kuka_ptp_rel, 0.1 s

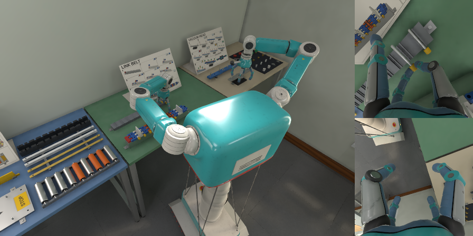R joints 116 92 -99 117 114 -89 99, 374 -362 249, -1 -2 -100, 58 -81 1, 96, tips 0 -55 123, 55 0 123, 0 54 123, -55 0 123. L joints 87 28 -84 69 -98 75 -17, 580 98 55, 21 5 -98, 22 -97 0, 7, tips 0 11 123, 82 0 120, 0 -10 122, -83 0 119. Torso joints 441. Base. Camera -410 527 951, 63 -35 -70, -47 -88 2

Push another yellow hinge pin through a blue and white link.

R: GRIP(96.2)
L: PTP_REL {A1 1.68, A2 1.32, A3 0.81, A4 2.63, A5 1.08, A6 1.84, A7 1.38}
L: GRIP(0.0)
